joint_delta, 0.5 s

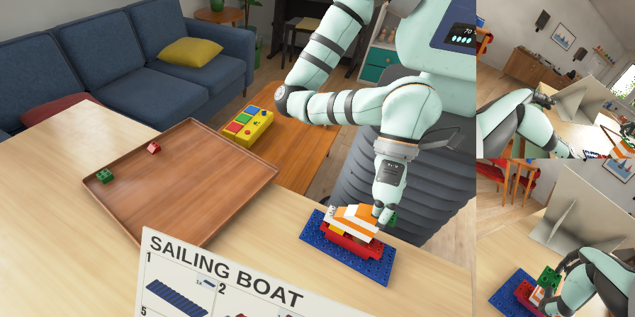R joints 29 23 -42 125 56 -123 108, 387 -53 141, -9 19 -98, 99 -4 -10, 17, tips 15 19 91, 14 58 92, 5 38 53. L joints 2 80 -45 107 24 39 96, 361 279 153, 10 -98 -16, -99 -11 5, 81, tips 13 10 103, 18 -89 104, 3 -89 105. Torso joints 287. Base. Camera 754 -138 549, -61 -38 -70, -53 85 0

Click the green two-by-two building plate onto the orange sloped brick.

R495505491488479531487485t500504498i501493498m500500500 L502500499499500499502500 B500500500
